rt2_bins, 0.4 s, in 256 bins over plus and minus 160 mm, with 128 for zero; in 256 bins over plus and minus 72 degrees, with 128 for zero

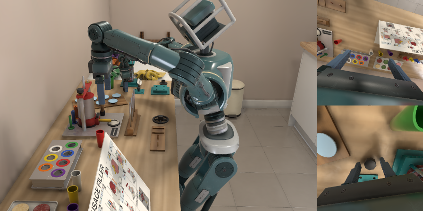R 447 -581 22, 0 0 -100, 28 -96 0, 55. L 401 338 389, 0 0 -100, 0 100 0, 110. Base. Camera 203 1335 826, 1 -90 -43, -100 -2 1

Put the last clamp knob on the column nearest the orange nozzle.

0 128 128 128 128 129 127 220 128 128 128 128 128 128 0 128 128 128
